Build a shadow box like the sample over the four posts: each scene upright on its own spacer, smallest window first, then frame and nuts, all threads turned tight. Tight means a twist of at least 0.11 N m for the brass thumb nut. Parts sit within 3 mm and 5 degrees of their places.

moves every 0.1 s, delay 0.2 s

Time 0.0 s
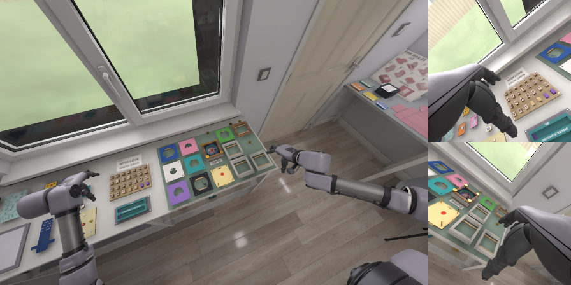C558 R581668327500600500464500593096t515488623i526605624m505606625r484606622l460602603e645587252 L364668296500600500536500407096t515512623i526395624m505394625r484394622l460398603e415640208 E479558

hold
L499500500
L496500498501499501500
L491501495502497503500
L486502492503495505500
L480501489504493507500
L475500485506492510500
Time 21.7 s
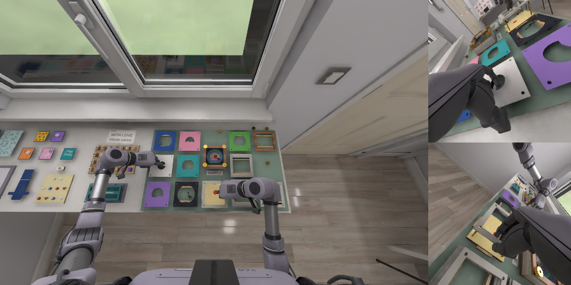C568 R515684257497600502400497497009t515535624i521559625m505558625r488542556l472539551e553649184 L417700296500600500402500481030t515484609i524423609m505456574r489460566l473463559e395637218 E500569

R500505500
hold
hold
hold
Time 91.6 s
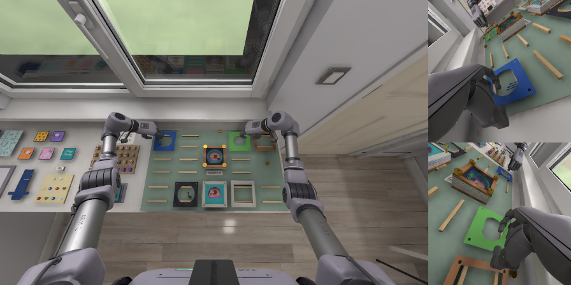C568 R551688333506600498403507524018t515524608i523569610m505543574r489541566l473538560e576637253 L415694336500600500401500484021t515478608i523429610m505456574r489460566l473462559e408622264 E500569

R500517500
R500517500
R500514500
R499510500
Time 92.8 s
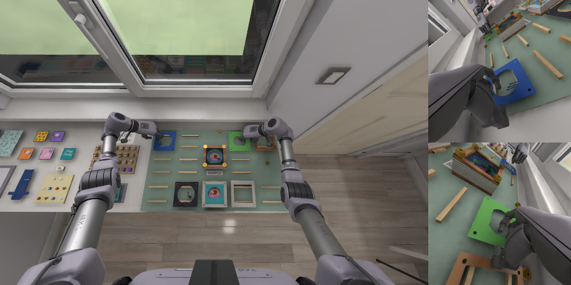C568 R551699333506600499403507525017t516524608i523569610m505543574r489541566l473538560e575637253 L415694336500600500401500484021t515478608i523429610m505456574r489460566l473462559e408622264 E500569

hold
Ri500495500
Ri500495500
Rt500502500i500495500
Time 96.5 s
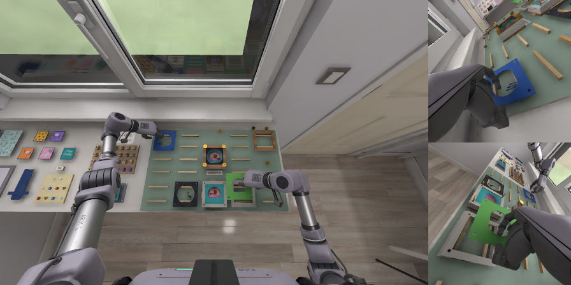C568 R541683265505600495404506526008t515529608i522560609m505545565r488543558l472540552e587645191 L415694336500600500401500484021t515478608i523429610m505456574r489460566l473462559e408622264 E500569

R462502488
R474501492
R484500496
R493500498
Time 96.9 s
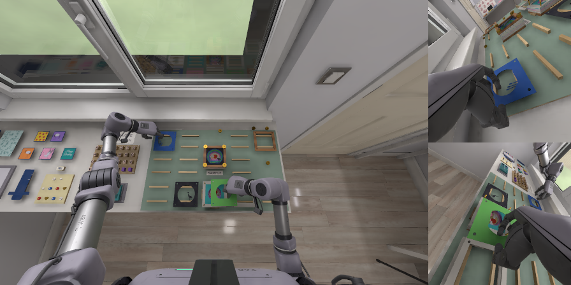C568 R522684259505600494403506525008t515529608i522560609m505545565r488543558l472540552e560649184 L415694336500600500401500484021t515478608i523429610m505456574r489460566l473462559e408622264 E500569

R498500499499500501500
hold
hold
R496503500501501501500
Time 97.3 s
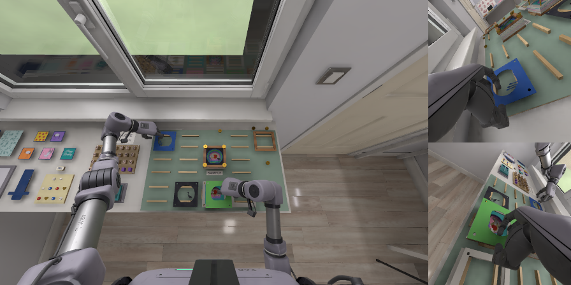C568 R518684258504600493403506525008t515529608i522560609m505545565r488543558l472540552e553649182 L415694336500600500401500484021t515478608i523429610m505456574r489460566l473462559e408622264 E500569

R492505500502501501500
R490506500502500502500
R490505501502500502500
R493504500
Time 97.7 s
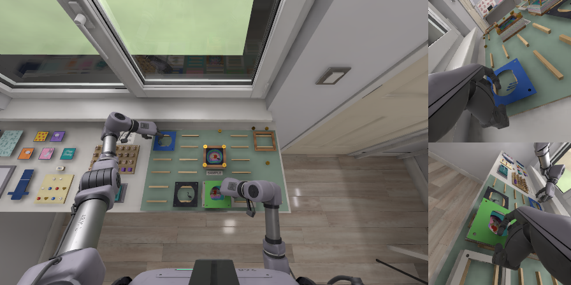C568 R516685258503600494404505526008t515529608i522560609m505545565r488543558l472540552e551648181 L415694336500600500401500484021t515478608i523429610m505456574r489460566l473462559e408622264 E500569

R495503500501501501500
R498503500
R500504500
R500505500
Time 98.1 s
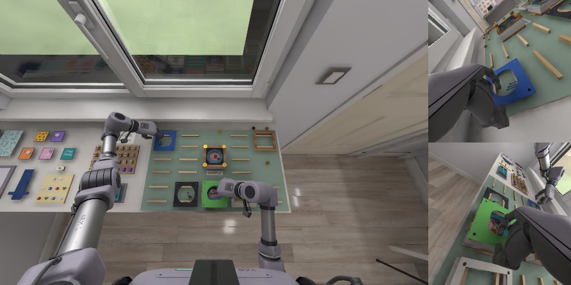C568 R513687258501600496404502526008t515529608i522560609m505545565r488543558l472540552e548648180 L415694336500600500401500484021t515478608i523429610m505456574r489460566l473462559e408622264 E500569

R500505500
R500503500
hold
hold
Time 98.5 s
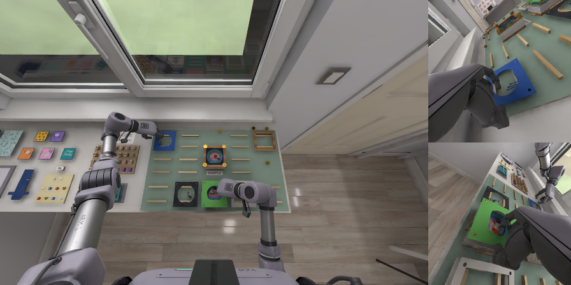C568 R513689258501600496404502527008t515529608i522560609m505545565r488543558l472540552e548647179 L415694336500600500401500484021t515478608i523429610m505456574r489460566l473462559e408622264 E500569

R500505500
R500510500
R500511500
R500507500
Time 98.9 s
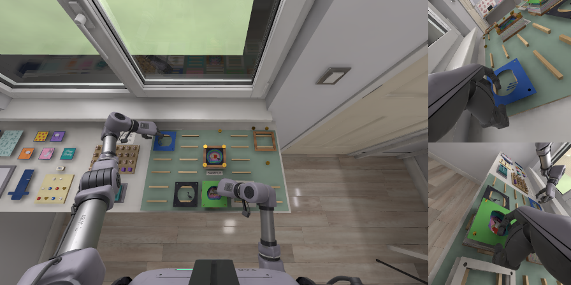C568 R513691258501600496404502527008t515529608i522560609m505545565r488543558l472540552e548647179 L415694336500600500401500484021t515478608i523429610m505456574r489460566l473462559e408622264 E500569

R501504500
hold
R500500500
hold
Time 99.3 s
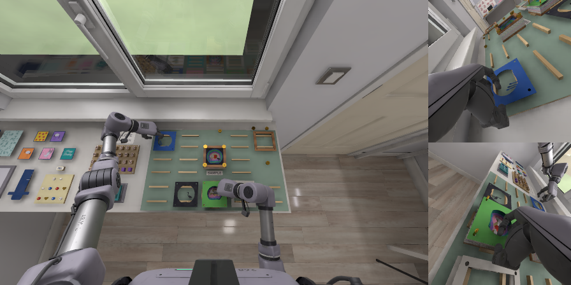C568 R513693258501600496404502527008t515529609i522559609m505545565r488543558l472540552e548647179 L415694336500600500401500484021t515478608i523429610m505456574r489460566l473462559e408622264 E500569

Ri500496499m500500501r500499501
Rt501502499i500500499m500499503r500499502l500499502
R500499500t501497500i501507500m500500506r500499505l500499504
R500498500t501493500i501511500m500500506r500499506l500499505
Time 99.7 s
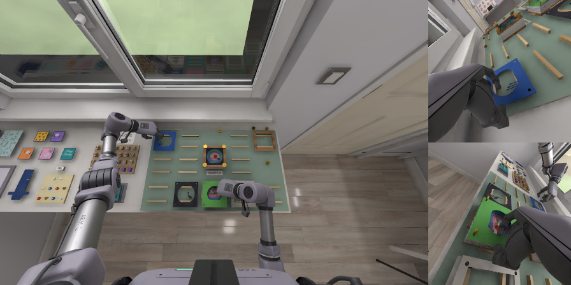C568 R513693258501600496404502527008t515529609i522559609m505545565r488542558l472540552e548647179 L415694336500600500401500484021t515478608i523429610m505456574r489460566l473462559e408622264 E500569

Rt500492501i501511501m500500506r500499505l500499505
R500499500t500494500r500499504
R500498500t500498500i500502500
R500493500
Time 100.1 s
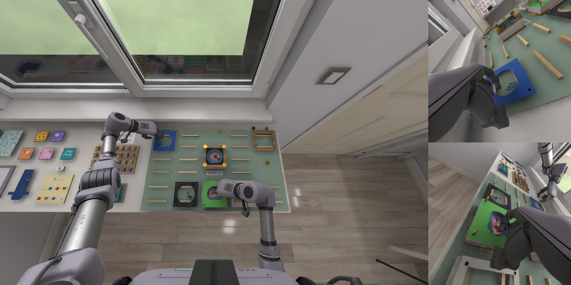C568 R513693258501600496404502527020t515522609i523571610m505544573r489541565l473538558e548647179 L415694336500600500401500484021t515478608i523429610m505456574r489460566l473462559e408622264 E500569

R502487500
R513479500500498500500
R527473500500496500500
R540476501501493500500
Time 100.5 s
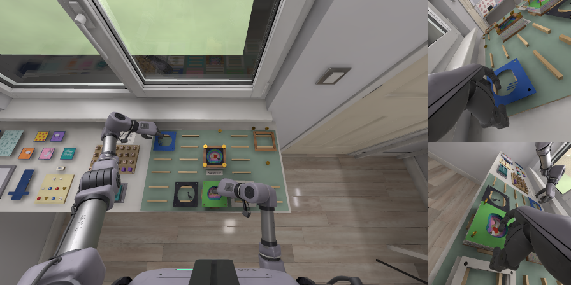C568 R513689258501600496404502527021t516521609i523571609m505544574r489540566l473538559e548647179 L415694336500600500401500484021t515478608i523429610m505456574r489460566l473462559e408622264 E500569

R548483500501491500500
R553487500501490501500
R552490500501490501500
R546497500501491501500
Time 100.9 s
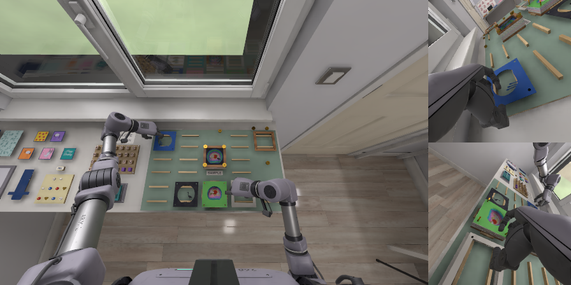C568 R531680258501600498401501516021t516521609i523571609m505544574r489540566l473538559e573648184 L415694336500600500401500484021t515478608i523429610m505456574r489460566l473462559e408622264 E500569

R538503500501492500500
R526506500501494500500
R516505500
R507503500
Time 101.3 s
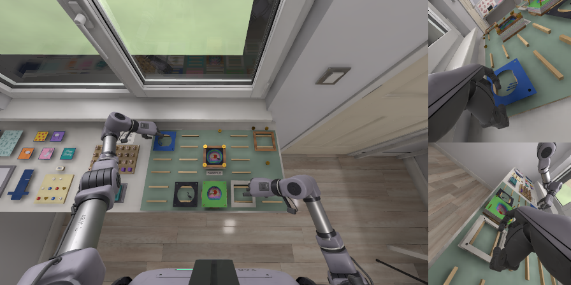C568 R549678258500600500400500503021t516521609i523571609m505544574r489540566l473538559e601637188 L415694336500600500401500484021t515478608i523429610m505456574r489460566l473462559e408622264 E500569

R502501500
hold
hold
R500500500500499500500
Rt500498503i500504505m500500504
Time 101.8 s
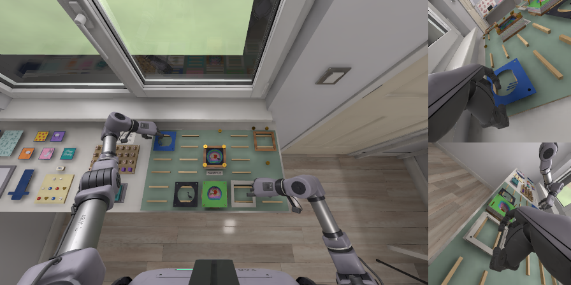C568 R552679258500600500400500502021t516521609i523571609m505544574r489540566l473538559e605634189 L415694336500600500401500484021t515478608i523429610m505456574r489460566l473462559e408622264 E500569

Rt500490512i501514514m500505523
Rt499477515i502526515m500522542
Rt500473510i502525508m500554543
Rt500478502i502518500m500552526
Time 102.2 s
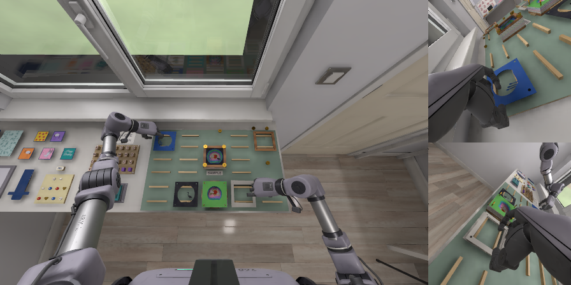C568 R552679258500600500400500501028t515518613i524578617m505544582r489540566l473538559e605635189 L415694336500600500401500484021t515478608i523429610m505456574r489460566l473462559e408622264 E500569

Ri501508499m500538508
Rt500495499m500517500
hold
hold
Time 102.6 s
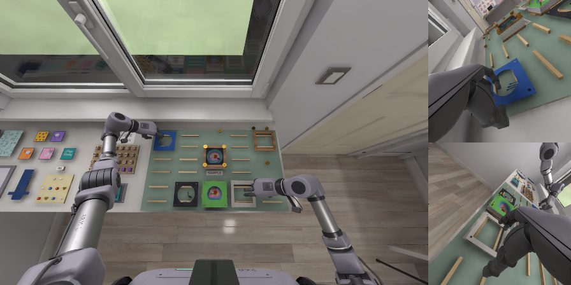C568 R552679258500600500400500501096t515490623i526605624m505599626r489540566l473538559e605635189 L415694336500600500401500484021t515478608i523429610m505456574r489460566l473462559e408622264 E500569

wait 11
Rt500507501i500498500m500498500
Rt500511501i500495501m500494500
Rt500513501i499493501m500491500
Rt500511500i499491500m500490500
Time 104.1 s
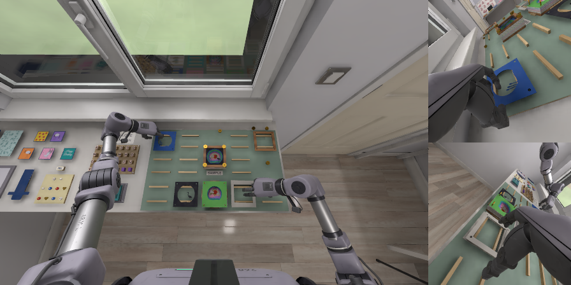C568 R552679258500600500400500501096t515490623i526605625m505606625r489540566l473538559e605635189 L415694336500600500401500484021t515478608i523429610m505456574r489460566l473462559e408622264 E500569

Rt500511500i499490500m500489500
Rt500511500i499490500m500489500
Rt500511500i499490500m500489500
Rt500511500i499489500m500489500
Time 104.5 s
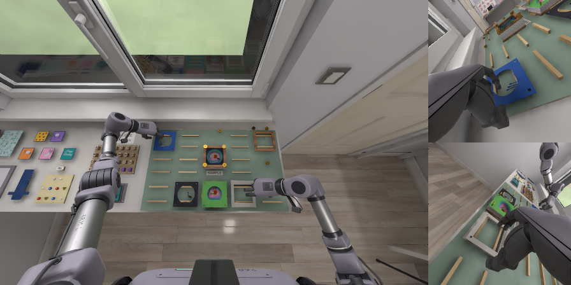C568 R552679258500600500400500501073t515505624i525593625m505594625r489540566l473538559e605635189 L415694336500600500401500484021t515478608i523429610m505456574r489460566l473462559e408622264 E500569

Rt500511500i499489500m500489500
Rt500510500i499489500m500489500
Rt500508500i499490500m500489500
Rt500501500m500494500
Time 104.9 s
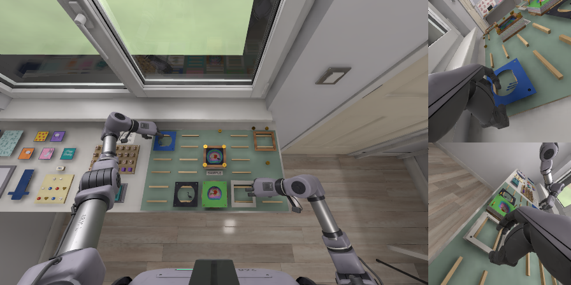C568 R552679258500600500400500501046t515519624i523580625m505580625r489540566l473538559e605635189 L415694336500600500401500484021t515478608i523429610m505456574r489460566l473462559e408622264 E500569

Rt500501500i500495500m500495500
Rt500499500i500499500m500499500
Rt500505499i500498499m500498499r500500498l500500499
Rt500501500i500498500m500498500r500500499l500499500
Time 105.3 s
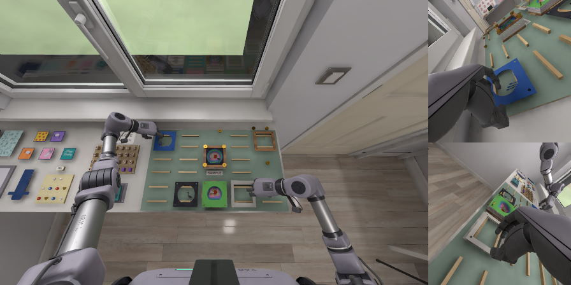C568 R552679258500600500400500501030t515524624i522569625m505569625r489540566l473538559e605635189 L415694336500600500401500484021t515478608i523429610m505456574r489460566l473462559e408622264 E500569

Ri500499500m500499500
Rt500503500i500498500m500498500r500500499l500500499
Rt500501500i500499500m500500501r500500501l500501500
Rt500503500i500498500m500499500r500500501
Rt500499500i500500501m500500501l500500501
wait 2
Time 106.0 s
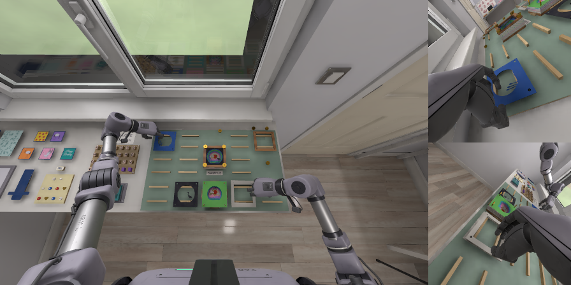C568 R552679258500600500400500501023t515528624i522566625m505567625r489540566l473538559e605635189 L415694336500600500401500484021t515478608i523429610m505456574r489460566l473462559e408622264 E500569

Ri500500499m500500499
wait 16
R500501500
R500505500
R500510499500501500500
R499514499
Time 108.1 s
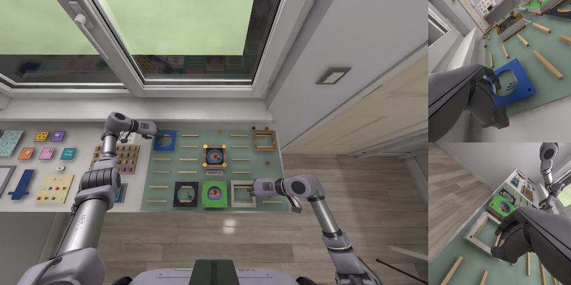C568 R552680258500600500400500501025t515527624i522567625m505567625r489540566l473538559e605635189 L415694336500600500401500484021t515478608i523429610m505456574r489460566l473462559e408622264 E500569

R500517500500501500500
R500518500
R500517500
R499517500
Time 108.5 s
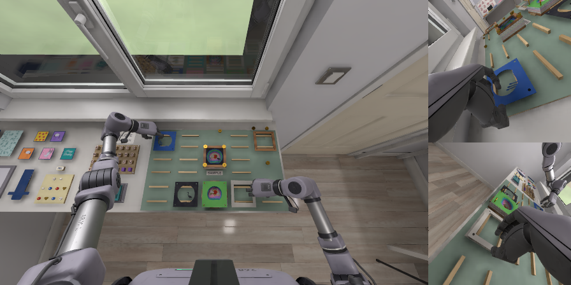C568 R552686258500600500400500502025t515527624i522567625m505567625r489540566l473538559e602636187 L415694336500600500401500484021t515478608i523429610m505456574r489460566l473462559e408622264 E500569

R500517500
R500514500
R500510500
R500506500
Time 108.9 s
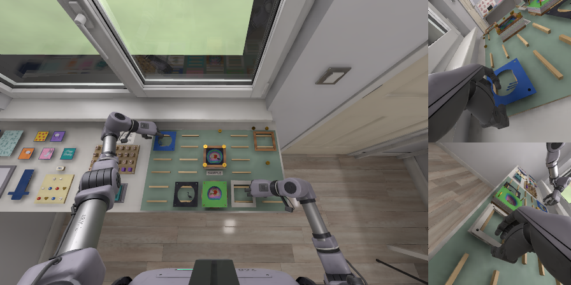C568 R551693258500600500400500503025t515527624i522567625m505567625r489540566l473538559e598639186 L415694336500600500401500484021t515478608i523429610m505456574r489460566l473462559e408622264 E500569

hold
hold
hold
Rt500502500i500498500m500497500
Rt500504500i500497500m500496500
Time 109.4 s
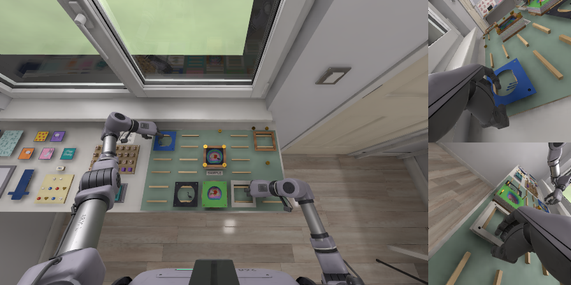C568 R551695258500600500400500503025t515527624i522567625m505567625r489540566l473538559e596639186 L415694336500600500401500484021t515478608i523429610m505456574r489460566l473462559e408622264 E500569

Ri500497500m500496500
Rt500503500i500497500m500496500
Rt500503500i500497500m500496500
Ri500496500m500496500
Rt500503500i500496500m500496500
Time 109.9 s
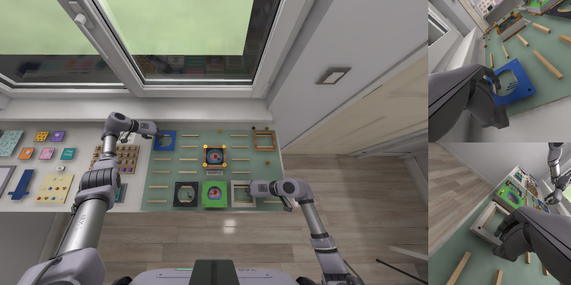C568 R551695258500600500400500502017t515531624i522564625m505562625r489540566l473538559e596639186 L415694336500600500401500484021t515478608i523429610m505456574r489460566l473462559e408622264 E500569

Rt500499500i500496500m500498500
Ri500496500m500501500
Ri500496500
Rt500505499i500500499m500498499
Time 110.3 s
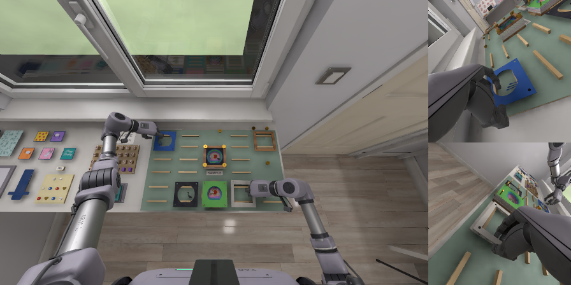C568 R551695258500600500400500502012t515532624i522559625m505559625r489540566l473538559e596639186 L415694336500600500401500484021t515478608i523429610m505456574r489460566l473462559e408622264 E500569

Rt501511497i500498499m500495498r500500498l500500498
Rt502516495i500496498m500492497r500500497
Rt502514496i500494498r500500497l500500497
Rt501512497r500500497
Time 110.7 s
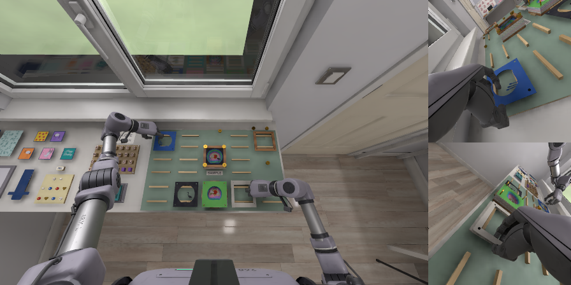C568 R551695258500600500400500502011t515533624i521558625m505558625r489540566l473538559e596639186 L415694336500600500401500484021t515478608i523429610m505456574r489460566l473462559e408622264 E500569

Rr500500497l500500498
Rr500500497l500500498
Rt501512496r500500497l500500498
hold
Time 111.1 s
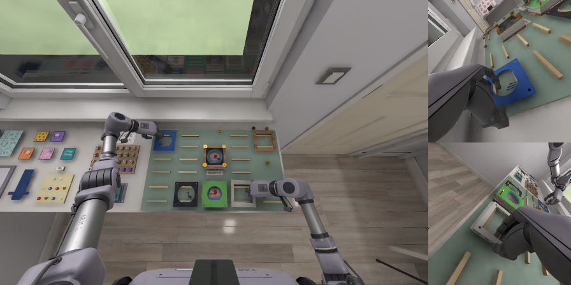C568 R551695258500600500400500502009t515534624i521558625m505558625r489540561l473538556e596639186 L415694336500600500401500484021t515478608i523429610m505456574r489460566l473462559e408622264 E500569

Rr500501497l500501498
hold
hold
R500493500r500501499l500501498
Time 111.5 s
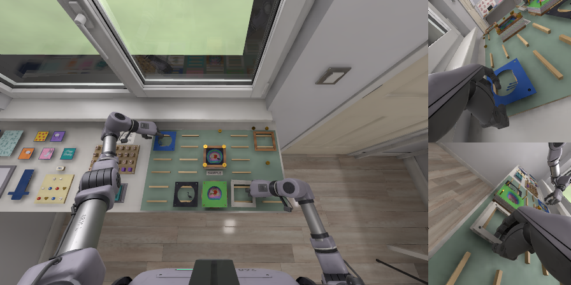C568 R551695258500600500400500502009t515534624i521558625m505558625r488540558l473538554e596639186 L415694336500600500401500484021t515478608i523429610m505456574r489460566l473462559e408622264 E500569

R500484500
R500470500
R497461500
R482467500
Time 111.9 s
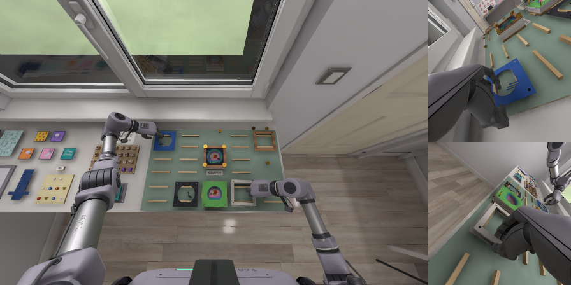C568 R551692258500600500400500502009t515534624i521558625m505558625r488542556l472539551e598638186 L415694336500600500401500484021t515478608i523429610m505456574r489460566l473462559e408622264 E500569

R464481499500499501500
R451495498500498501500
R449502498500497501500
R452504498
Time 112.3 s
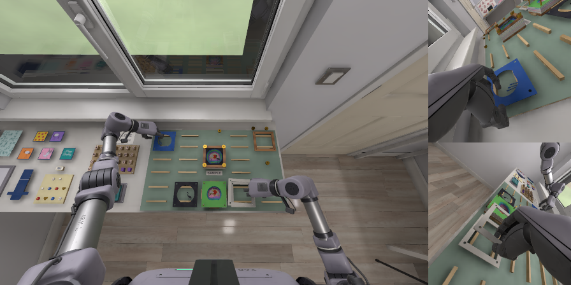C568 R544680258500600500400500502009t515534624i521558625m505558625r488542556l472539551e595640188 L415694336500600500401500484021t515478608i523429610m505456574r489460566l473462559e408622264 E500569

R458504498500498501500
R470502499
R482501499
R493501500
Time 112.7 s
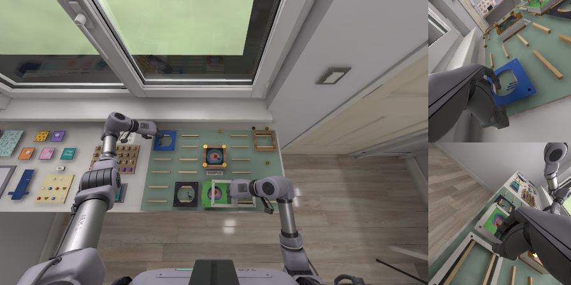C568 R524681257499600501400499499009t515534624i521558625m505558625r488542556l472539551e566649186 L415694336500600500401500484021t515478608i523429610m505456574r489460566l473462559e408622264 E500569

hold
R500500500
hold
R499500500 Lt500498500i500502500
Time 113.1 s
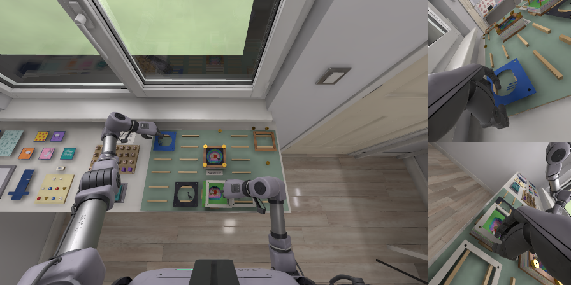C568 R519681257499600501400499498009t515534624i521558625m505558625r488542556l472539551e559650186 L415694336500600500401500484021t515478608i523429610m505456574r489460566l473462559e408622264 E500569

R496502500500500501500 L500506500i500502499
R493505500 L500512500501501501500t501495499i500505498m500500498r500500499l500500499
R490506500500499501500 L500513500t501500500i500501500m500500501r500500501l500501500
R490505500500499502500 L500512500500500500500t500498500i500502500m500501500r500500499l500500499
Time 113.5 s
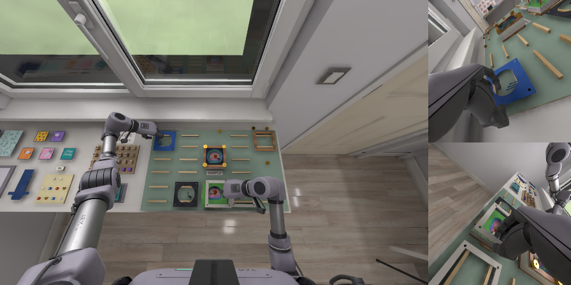C568 R519682257498600501400498498009t515534624i521558625m505558625r488542556l472539551e558650186 L415695336500600500401500484019t515477608i523431610m505456574r489460566l473462559e408621265 E500569

R492503500 L500507500t500501500i500498501m500500501r500500501l500500501
R496503500
R498504500 Lt500501500
R499504500
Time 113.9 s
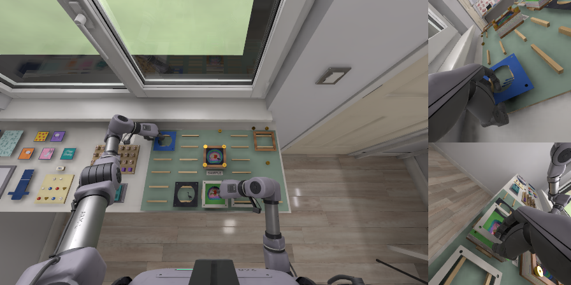C568 R515684257496600501400496497009t515534624i521558625m505558625r488542556l472539551e553650185 L415699336500600500401500484015t516475608i523433609m505457574r489460565l473462559e409619268 E500569

R500505500
R501505500
R501503500
hold
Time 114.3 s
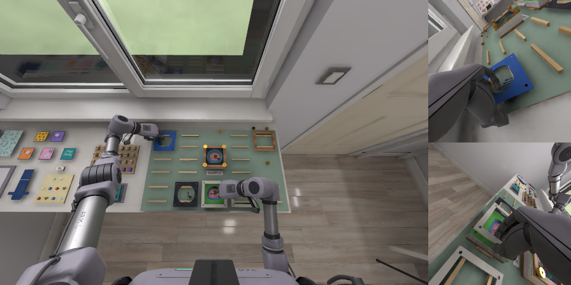C568 R514686257496600501400496497009t515534624i521558625m505558625r488542556l472539551e552649184 L415700336500600500401500484017t516476608i523431609m505456574r489460566l473462560e409619268 E500569

hold
R499503500
R500507500
R500507500
R500505500
